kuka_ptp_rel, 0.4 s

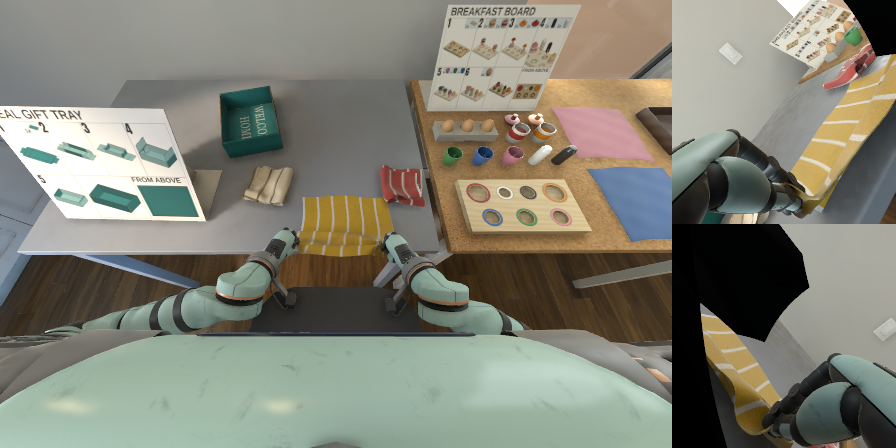R joints -7 42 -50 143 -5 -72 72, 279 -121 877, 33 11 -94, 90 28 35, 0, tips 10 39 104, 18 37 104, 3 42 106. L joints 6 45 -61 142 -2 -83 85, 289 105 877, 32 -10 -94, -90 29 -34, 0, tips 12 -39 105, 19 -44 106, 4 -40 105. Torso joints 296. Base. Head 0 60. Camera 93 0 1404, 43 0 -90, 0 -100 0

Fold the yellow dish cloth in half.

R: PTP_REL {A1 0.11, A2 -2.00, A3 1.14, A4 0.11, A5 2.89, A6 -3.17, A7 -1.01}
L: PTP_REL {A1 0.29, A2 -1.26, A3 1.04, A4 0.10, A5 3.03, A6 -2.35, A7 -0.47}
